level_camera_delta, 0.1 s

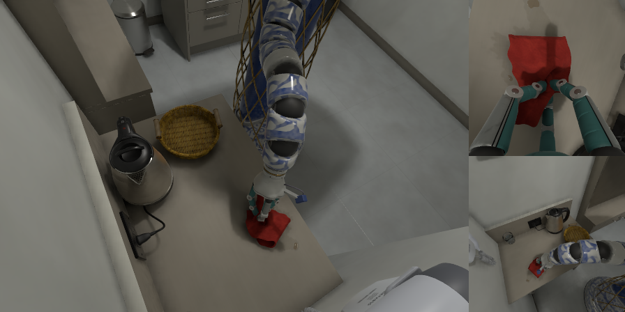R 154 701 180, -7 87 -49, -92 -25 -31, 4, tips 0 -8 146, 9 7 148, -8 8 146. Camera 736, 10 88 46, 99 -11 0

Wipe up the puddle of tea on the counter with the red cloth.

R467478533500500500523t500524485i467480472m529481476
